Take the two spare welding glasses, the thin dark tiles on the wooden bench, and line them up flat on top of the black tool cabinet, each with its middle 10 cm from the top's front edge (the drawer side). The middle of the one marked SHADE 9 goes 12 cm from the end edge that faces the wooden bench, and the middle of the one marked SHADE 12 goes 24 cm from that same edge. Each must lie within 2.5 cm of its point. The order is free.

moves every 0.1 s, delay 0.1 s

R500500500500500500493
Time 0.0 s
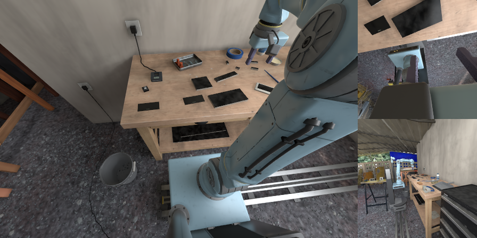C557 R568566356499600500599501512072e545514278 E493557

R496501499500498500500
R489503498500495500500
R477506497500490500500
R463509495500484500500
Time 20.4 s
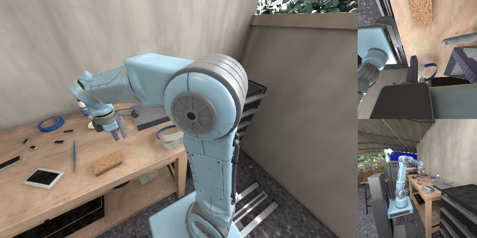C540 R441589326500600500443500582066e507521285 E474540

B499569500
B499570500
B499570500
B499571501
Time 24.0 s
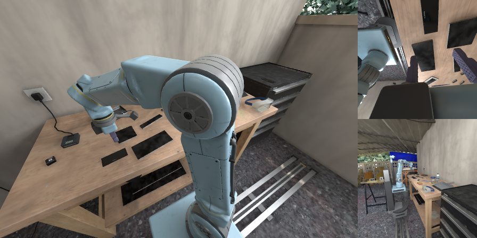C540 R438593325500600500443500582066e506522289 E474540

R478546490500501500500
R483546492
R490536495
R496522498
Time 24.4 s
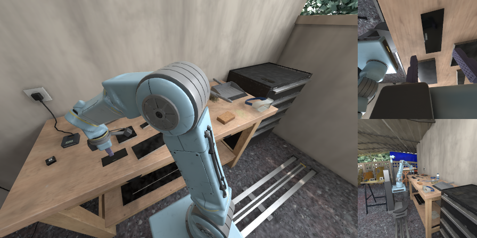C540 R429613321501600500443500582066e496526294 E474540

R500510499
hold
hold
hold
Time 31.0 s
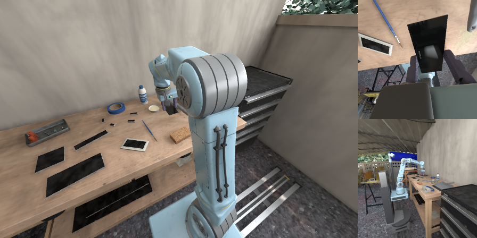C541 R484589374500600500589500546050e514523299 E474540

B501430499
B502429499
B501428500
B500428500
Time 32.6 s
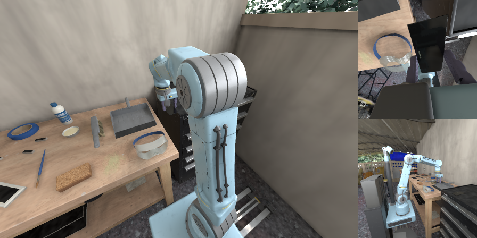C540 R484589374500600500589500546050e513523300 E473540

B502445500
B501448499
B500451499
B501454500
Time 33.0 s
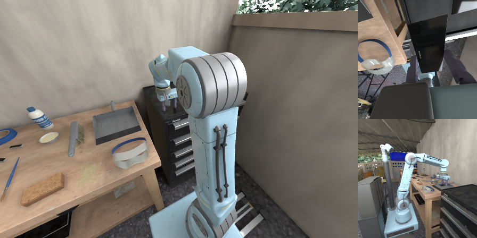C540 R484589374500600500589500546050e513523300 E474540

B502459500
B501462500
B500466500
B501469500
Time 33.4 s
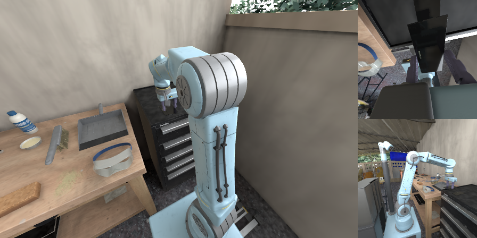C540 R484589374500600500589500546050e513523299 E474540

B501473499
B500477499
B500482500
B501486500
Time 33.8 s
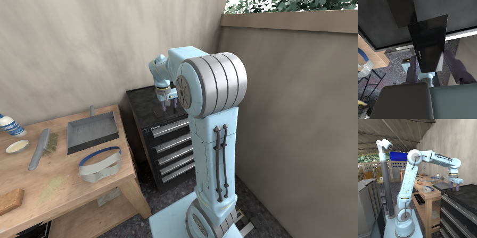C540 R484589374500600500589500546050e513523299 E473540

B500490500
B500494500
hold
hold
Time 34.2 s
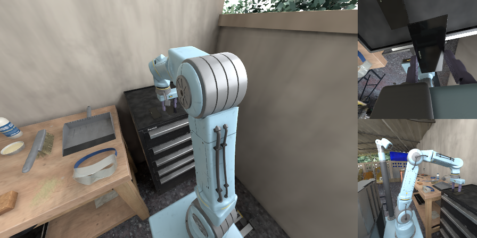C541 R484589374500600500589500546050e513523299 E474540

hold
hold
hold
hold
R501501508
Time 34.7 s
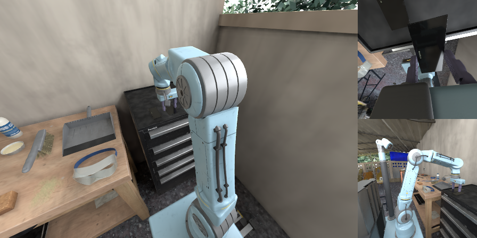C540 R484589374500600500589500546050e513523299 E474540

R502503519
R503508534
R504512547500499500500
R505520551
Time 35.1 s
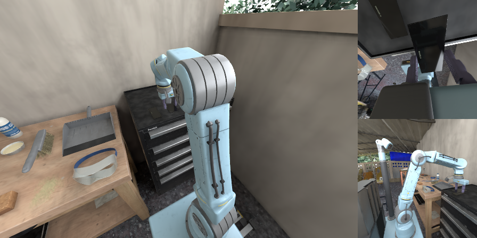C540 R485591385500600500589500546050e508528311 E474540

R505527547
R503531531
R501531514
R500522503
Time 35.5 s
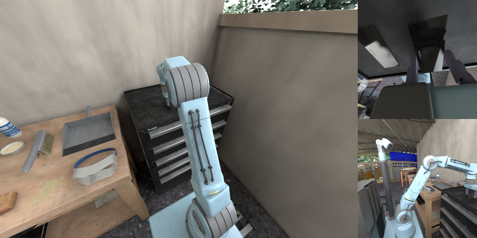C541 R487603401501600500588500547050e505535324 E474540

R500513501
R500506500500499500500
hold
hold
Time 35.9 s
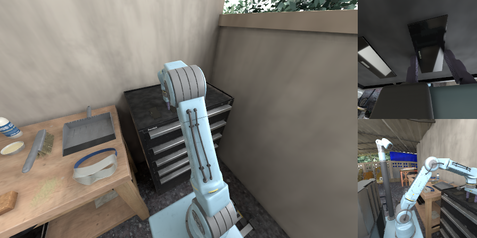C540 R487608402500600500588500547050e504536325 E474540

R500503499500500500516
hold
hold
hold
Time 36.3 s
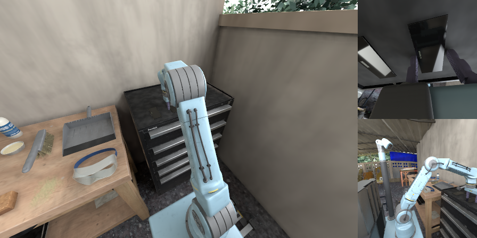C540 R487608402500600501588500547065e504535325 E474540

R499500499500500500506
R498494499
R498481498
R500467497
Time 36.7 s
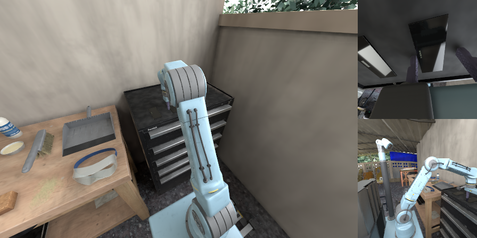C540 R486606402500600500588500547072e505535324 E474540

R504460492
R509459485
R513464477
R516473472
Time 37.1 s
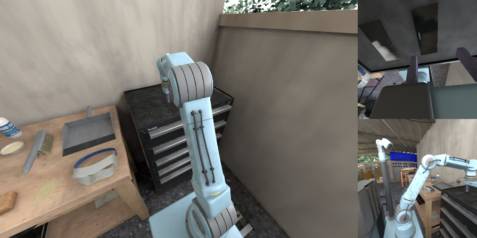C540 R489588397500600501588500547072e509530316 E474540

R515482474
R511490481
R507496490
R503499496
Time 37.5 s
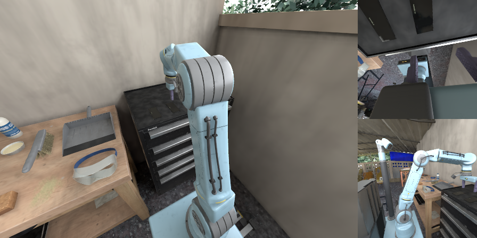C540 R494582387500600501588500547072e514525307 E474540

hold
hold
hold
hold
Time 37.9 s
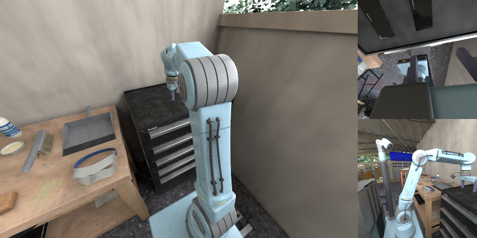C540 R495581386500600500588500547072e514525307 E474540

hold
hold
hold
hold
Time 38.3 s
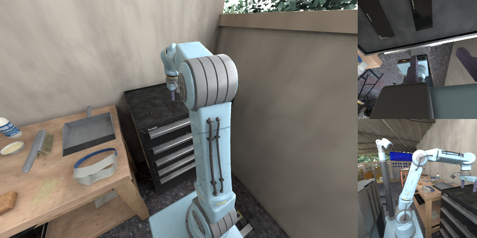C540 R495582386500600500588500547072e514525307 E474540

hold
hold
hold
hold
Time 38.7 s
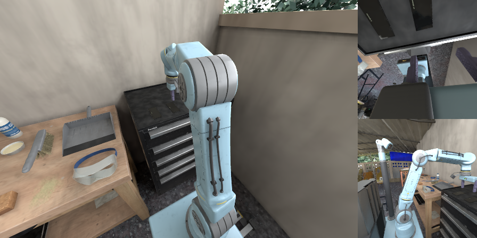C540 R495582386500600500588500547072e514525307 E474540

done
